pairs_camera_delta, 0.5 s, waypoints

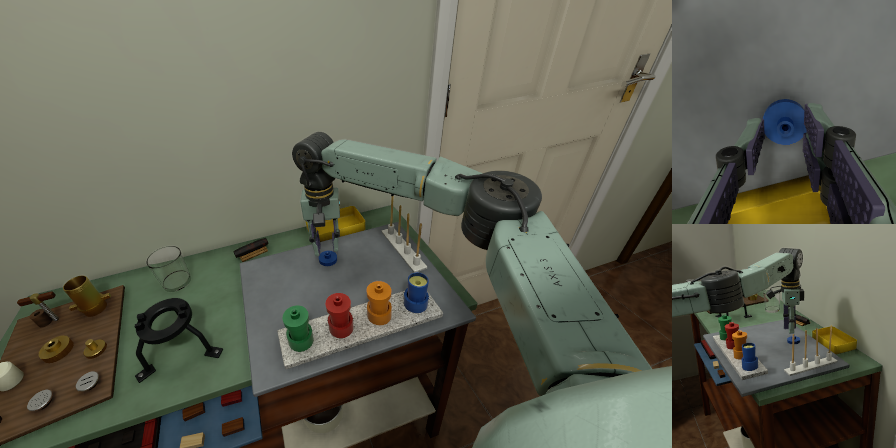R -25 51 805, 8 81 59, -100 6 6, 33. Base. Camera 596, -8 -80 -60

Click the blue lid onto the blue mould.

position x=+0 y=+0 z=+14 rotation rx=+0.7 ry=-0.1 rz=+0.0 | base forward=+0 left=+0 turn_left=+0.0
